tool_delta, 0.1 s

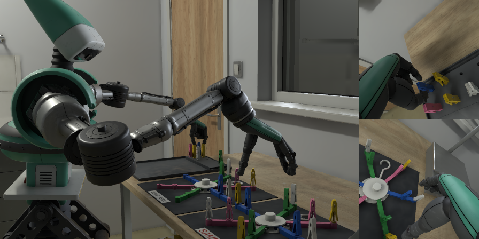R 200 254 995, 0 100 0, 99 0 14, 96, tips 15 -12 123, 21 106 124, 4 106 125, -13 107 122, -28 104 102. L 84 367 1947, 0 100 0, -91 0 -42, 13, tips 15 -27 124, 15 -67 126, 6 -43 74, -10 -40 66, -21 -39 60. Base. Camera 441, 0 13 99, 100 2 0

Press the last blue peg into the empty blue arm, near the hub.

R500500500 L500500501500500500495t500497501i500505500m500500500r500500500l500500500 B500500500
